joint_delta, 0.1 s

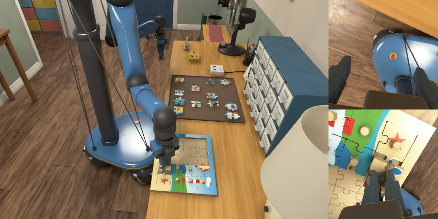R joints 75 18 90 0 -108 -7, 201 -664 56, 0 0 -100, -93 -37 0, 11. L joints 10 -21 132 0 -111 -10, 290 250 53, 0 0 -100, 0 -100 0, 94. Torso joints 625. Base. Camera 131 -1174 750, 10 76 -64, 99 -13 0

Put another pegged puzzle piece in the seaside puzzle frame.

R500498489500514500489 B500500500
